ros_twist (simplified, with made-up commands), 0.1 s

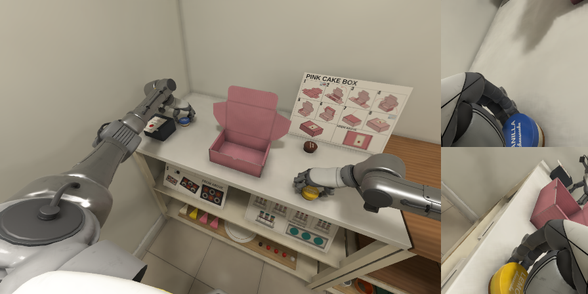R 578 -117 884, 21 0 -98, -1 100 0, 51, tips 13 16 134, 25 83 135, 6 84 135, -11 79 132. L 772 547 885, 14 15 -98, -71 70 0, 51, tips 13 -16 134, 25 -83 135, 6 -82 135, -11 -78 132. Base. Head 25 43. Camera 132 35 1435, 66 30 -69, 42 -91 0

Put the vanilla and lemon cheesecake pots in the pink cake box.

right_twist: {linear: {x: 0.005, y: 0.001, z: 0.010}, angular: {x: 0.00, y: 0.00, z: 0.00}}
right_gripper: {position: 0.036}
right_thumb: {thumb_x: 0.005, thumb_y: 0.016, thumb_z: -0.003}
right_index: {index_x: 0.003, index_y: -0.020, index_z: -0.002}
right_middle: {middle_x: 0.000, middle_y: -0.019, middle_z: -0.002}
right_ring: {ring_x: 0.000, ring_y: 0.000, ring_z: 0.000}
left_twist: {linear: {x: 0.000, y: 0.000, z: 0.000}, angular: {x: 0.00, y: 0.00, z: 0.00}}
left_gripper: {position: 0.035}
left_thumb: {thumb_x: 0.000, thumb_y: 0.000, thumb_z: 0.000}
left_index: {index_x: 0.008, index_y: 0.018, index_z: -0.001}
left_middle: {middle_x: 0.000, middle_y: 0.017, middle_z: -0.001}
left_ring: {ring_x: 0.000, ring_y: 0.000, ring_z: 0.000}
cmd_vel: {linear: {x: 0.000, y: 0.000}, angular: {z: 0.00}}
head: {pan: 0.00, tilt: 0.00}
